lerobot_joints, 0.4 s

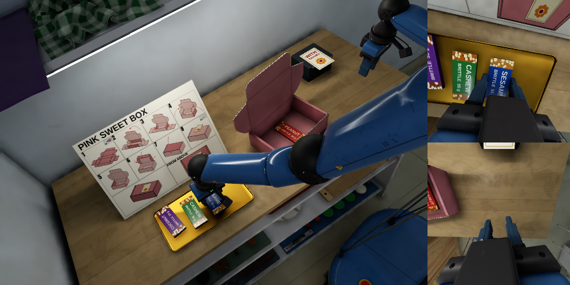R joints 0 -3 110 0 -99 0, 443 -216 161, 14 0 -99, 0 -100 0, 32. L joints 26 30 39 7 -61 -40, 564 423 24, 16 -3 -99, -20 -98 0, 47. Torso joints 845. Base. Camera 82 612 927, 55 -30 -78, -66 -72 -19
{"right_j1.pos": 0.2, "right_j2.pos": -3.1, "right_j3.pos": 110.1, "right_j4.pos": 0.2, "right_j5.pos": -99.1, "right_j6.pos": 0.0, "right_grip.pos": 34, "left_j1.pos": 25.7, "left_j2.pos": 30.0, "left_j3.pos": 38.8, "left_j4.pos": 6.7, "left_j5.pos": -61.3, "left_j6.pos": -40.2, "left_grip.pos": 50, "t1.pos": 845.0, "forward.pos": 0.0, "left.pos": 0.0, "turn_left.pos": 0.0}

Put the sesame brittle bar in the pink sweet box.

{"right_j1.pos": 0.3, "right_j2.pos": -3.0, "right_j3.pos": 110.1, "right_j4.pos": 0.3, "right_j5.pos": -99.1, "right_j6.pos": 0.0, "right_grip.pos": 34, "left_j1.pos": 24.4, "left_j2.pos": 23.2, "left_j3.pos": 60.3, "left_j4.pos": 5.8, "left_j5.pos": -75.6, "left_j6.pos": -36.8, "left_grip.pos": 45, "t1.pos": 845.0, "forward.pos": 0.1, "left.pos": -0.1, "turn_left.pos": 0.0}
